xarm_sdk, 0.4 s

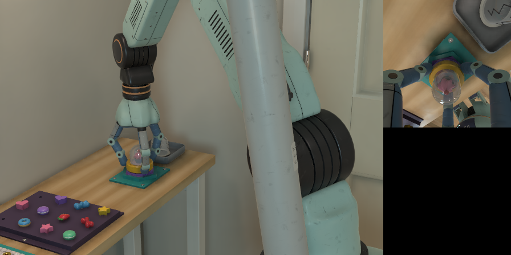R 405 -243 35, 0 0 -100, -97 -25 0, 54, tips 0 -35 146, 30 16 146, -31 20 147. Base. Camera -307 842 581, 44 -83 -34, -88 -47 -1
arm.set_servo_cartesian([404.7, -243.1, 34.8, 179.8, -0.1, -75.5])
arm.set_gripper_position(325)
arm.move_thumb(0.0, -35.1, 146.2)
arm.move_index(29.8, 15.6, 145.9)
arm.move_middle(-30.6, 20.3, 146.6)
base.move(0.0, 0.0, 0.0)

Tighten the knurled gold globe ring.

arm.set_servo_cartesian([401.9, -240.8, 81.5, 179.6, -0.1, -76.3])
arm.set_gripper_position(523)
arm.move_thumb(0.0, -50.3, 146.2)
arm.move_index(45.0, 25.8, 146.0)
arm.move_middle(-44.2, 26.3, 146.6)
base.move(-0.1, 0.0, 0.0)
